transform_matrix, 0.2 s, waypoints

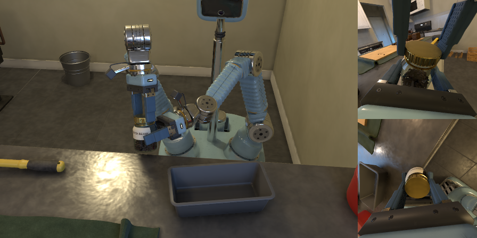R 489 -223 1026, 38 9 -92, -67 -66 -34, 59. L 515 -225 971, 59 -80 -7, -76 -54 -36, 73. Camera 1254 -51 1585, -80 -7 -59, -9 100 0
right matrix: 0.642 -0.667 0.377 0.489 -0.743 -0.663 0.090 -0.223 0.190 -0.338 -0.922 1.026; gripper: 0.059
left matrix: -0.250 -0.764 0.595 0.515 -0.267 -0.536 -0.801 -0.225 0.930 -0.360 -0.070 0.971; gripper: 0.073

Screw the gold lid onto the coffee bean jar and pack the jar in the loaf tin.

right matrix: 0.233 -0.896 0.378 0.488 -0.972 -0.217 0.087 -0.222 0.004 -0.388 -0.922 1.027; gripper: 0.047
left matrix: -0.257 -0.761 0.596 0.515 -0.270 -0.535 -0.800 -0.225 0.928 -0.367 -0.068 0.972; gripper: 0.058
